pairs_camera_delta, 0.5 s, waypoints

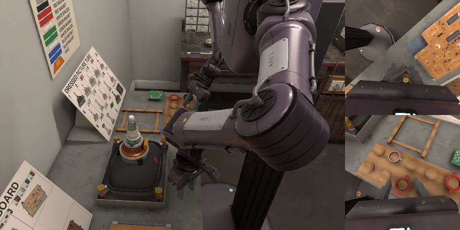R 79 -38 1310, -50 80 31, -46 -56 69, 60. L 41 229 805, -2 79 62, -74 41 -54, 38. Base. Camera 834, 2 -79 -61

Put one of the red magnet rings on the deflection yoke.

R: position x=+0 y=+25 z=+19 | L: position x=+0 y=+0 z=+0 | base forward=+0 left=+0 turn_left=+0.0
